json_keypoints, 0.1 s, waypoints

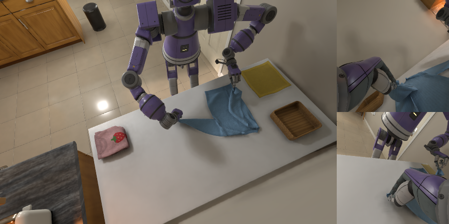R 420 -129 848, 0 -1 -100, -82 57 0, 0, tips 16 40 123, 17 55 124, 7 45 63, -10 44 56. L 285 277 929, 67 1 -74, -74 0 -67, 0, tips 14 -42 122, 17 -55 124, 7 -45 63, -10 -43 56. Base. Camera 888 -149 1833, -47 -2 -88, 13 99 -9
{"right": {"points": [420.1, -127.9, 968.2, 428.5, -134.3, 848.2, 412.0, -123.0, 848.2], "thumb": [15.9, 39.7, 123.1], "index": [16.7, 55.1, 124.2], "middle": [6.8, 44.9, 63.1], "ring": [-9.9, 43.5, 55.5]}, "left": {"points": [204.5, 276.9, 1017.3, 278.0, 277.5, 921.9, 292.7, 277.4, 935.4], "thumb": [13.8, -41.7, 122.5], "index": [16.7, -55.3, 124.2], "middle": [6.5, -45.2, 62.7], "ring": [-10.1, -43.1, 55.5]}, "base": [0.0, 0.0, 0.000]}

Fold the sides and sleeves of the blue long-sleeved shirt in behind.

{"right": {"points": [419.9, -128.0, 968.0, 428.3, -134.4, 848.1, 411.9, -123.0, 848.0], "thumb": [19.7, 72.4, 105.1], "index": [22.6, 24.0, 106.0], "middle": [6.8, 45.0, 63.1], "ring": [-9.8, 43.5, 55.5]}, "left": {"points": [203.3, 278.1, 1017.6, 277.0, 279.0, 922.4, 291.7, 278.9, 935.9], "thumb": [19.6, -71.7, 105.7], "index": [22.5, -25.0, 106.6], "middle": [6.5, -45.0, 62.9], "ring": [-10.1, -42.9, 55.6]}, "base": [0.3, 0.0, 0.000]}
